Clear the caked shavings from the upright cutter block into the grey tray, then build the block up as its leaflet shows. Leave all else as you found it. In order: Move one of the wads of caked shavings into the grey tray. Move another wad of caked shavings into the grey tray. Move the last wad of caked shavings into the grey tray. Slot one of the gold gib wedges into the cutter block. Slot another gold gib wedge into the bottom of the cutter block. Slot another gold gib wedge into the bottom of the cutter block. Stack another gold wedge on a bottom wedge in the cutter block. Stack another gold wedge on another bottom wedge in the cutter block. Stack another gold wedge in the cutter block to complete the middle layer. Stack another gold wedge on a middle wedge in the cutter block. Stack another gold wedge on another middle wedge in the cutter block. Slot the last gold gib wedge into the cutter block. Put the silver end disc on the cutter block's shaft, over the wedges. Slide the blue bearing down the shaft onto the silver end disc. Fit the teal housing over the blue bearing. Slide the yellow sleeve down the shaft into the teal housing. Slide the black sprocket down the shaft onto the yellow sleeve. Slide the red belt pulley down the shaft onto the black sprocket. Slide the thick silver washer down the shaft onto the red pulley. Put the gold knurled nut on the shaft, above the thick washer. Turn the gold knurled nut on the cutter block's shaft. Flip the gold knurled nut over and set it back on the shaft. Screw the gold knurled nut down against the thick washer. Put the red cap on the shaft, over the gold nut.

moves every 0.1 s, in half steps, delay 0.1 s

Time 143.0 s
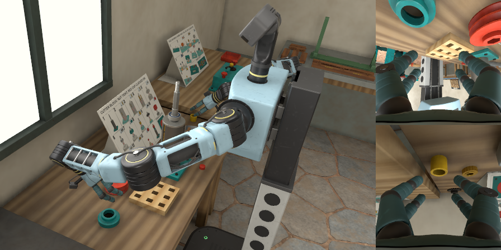C532 R537721641442573536448500415050t519467631i519533631m481533631r481467631e635642616 L456712471567572517476500597067t518541631i519458631m481459631r481541631e483649427

L476536447
L488520471
hold
L500502496498502501500
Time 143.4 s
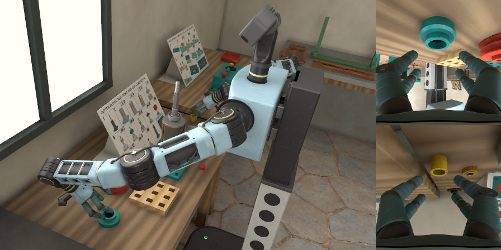C532 R537721641442573536448500415050t519467631i519533631m481533631r481467631e635642615 L451720460567572516476500597067t518541631i519458631m481459631r481541631e482652430

hold
hold
hold
L518516506
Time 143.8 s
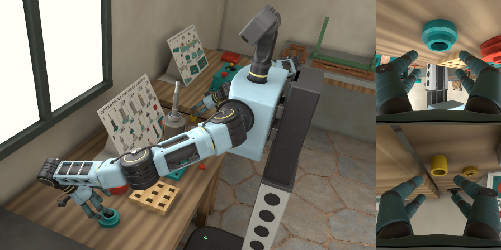C532 R537721641442573536448500415050t519467631i519533631m481533631r481467631e635642615 L451720460567573515477500597067t518541631i519458631m481459631r481541631e482652431

L531534511501500502500
L537544510
L531542506501500502500
L519528503
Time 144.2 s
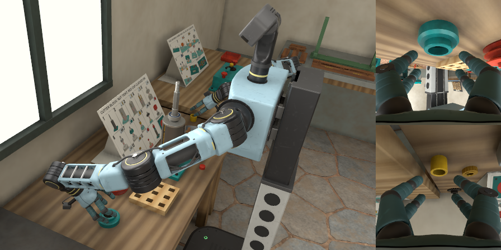C532 R537721641442573536448500415050t519467631i519533631m481533631r481467631e635642615 L454725461567573515477500597067t518541631i519458631m481459631r481541631e483653429

hold
L504506500
hold
hold
